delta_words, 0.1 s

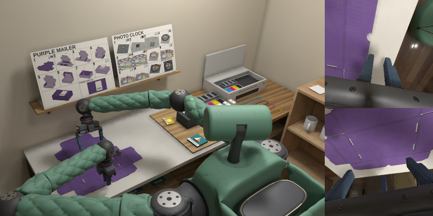R -329 1142 1357, 18 91 -39, 81 8 57, 110. L -225 1224 1179, 0 100 0, 59 0 -81, 22. Base. Camera 1285, 2 55 84, 100 -4 0

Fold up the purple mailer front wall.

R left 19 down 45 near 8 ccw 2 tipright 6 L left 1 down 1 tipaway 0 B500500500
